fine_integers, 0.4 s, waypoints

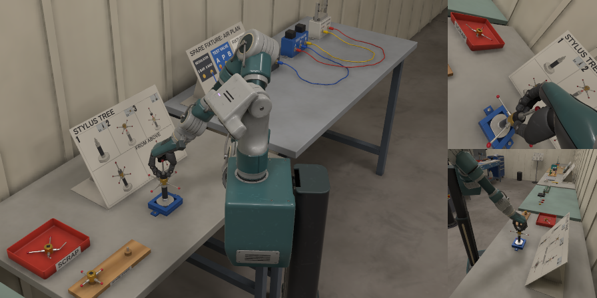R 332 -455 140, -1 1 -100, 99 -14 -1, 16, tips 14 32 123, 23 63 124, 6 64 125, -10 43 56, -22 42 51. Base. Camera 73 1217 1314, 3 -84 -54, -100 -4 1
33186,-45507,14000,-23536,-20530,13,1592,1449,3231,12342,2312,6277,12434,645,6368,12453,-1010,4329,5579,-2193,4204,5104,0,0,0

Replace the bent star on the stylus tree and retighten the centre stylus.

33192,-45514,13940,-25951,-17463,18,131,1864,4755,11876,2216,5762,12300,570,5555,12181,-1039,4272,5589,-2154,4208,5118,-9,-5,0
